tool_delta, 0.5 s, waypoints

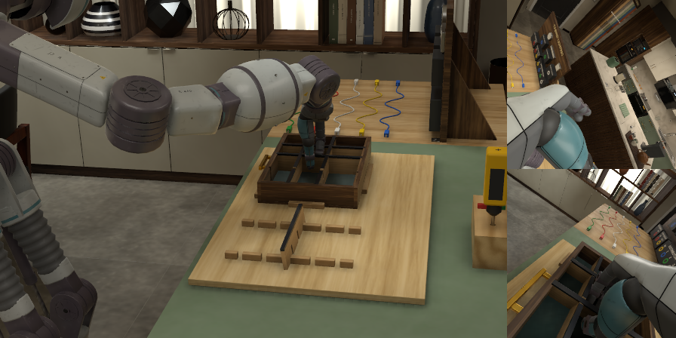R 114 750 1875, -2 100 -5, 18 6 98, 19, tips 21 39 153, 30 79 154, 6 77 154. L 67 150 1802, 64 21 -74, -63 -40 -66, 119, tips 21 14 152, 30 -130 154, 6 -130 154. Camera 807, -1 38 92, 100 3 0

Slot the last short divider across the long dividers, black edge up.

R500489452500500504499t500499500i500499500m500501500 L500500500
